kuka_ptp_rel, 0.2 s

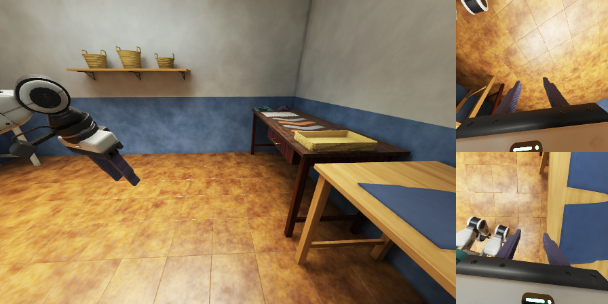R joints -1 114 21 116 119 -91 23, 352 -370 944, 9 1 -100, 17 -98 0, 60. L joints 125 81 -99 107 96 -94 22, 448 419 940, 34 -3 -94, 8 100 0, 60. Torso joints 201. Base. Head 15 25. Camera 159 24 1203, 88 23 -42, 26 -97 0

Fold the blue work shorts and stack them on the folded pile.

SET_base({forward 59.4, left 0.0, turn_left 0.00})
